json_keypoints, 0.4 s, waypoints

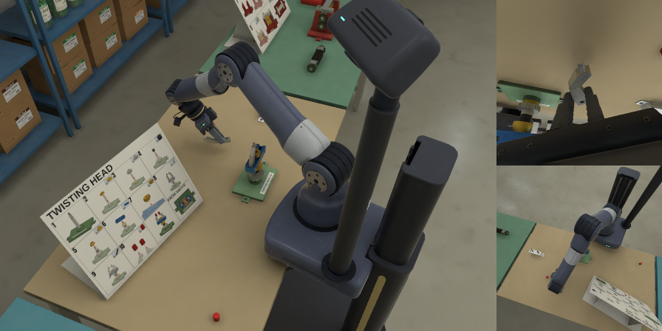R 508 -139 63, -54 -22 -82, 64 -73 -23, 21. Base. Camera -175 802 1152, 35 -59 -73, -85 -52 0
{"arm": {"points": [572.0, -113.2, 160.8, 494.7, -124.5, 67.5, 520.8, -154.2, 58.3]}, "base": [0.0, 0.0, 0.000]}

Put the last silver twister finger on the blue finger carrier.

{"arm": {"points": [524.6, -107.3, 204.1, 444.7, -129.2, 116.6, 461.8, -129.7, 103.7]}, "base": [0.1, 0.1, 0.000]}
